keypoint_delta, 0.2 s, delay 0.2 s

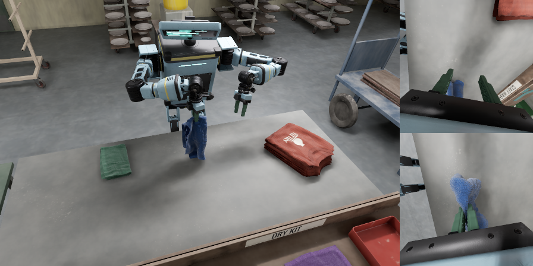R 0 917 1158, 2 100 0, 47 -1 -88, 6. L 259 970 1294, -11 93 -34, 45 -26 -85, 60. Base. Camera 2004, 2 66 75, 100 -3 0

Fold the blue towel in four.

R482523536502501495497501503 L499500501 B500500500
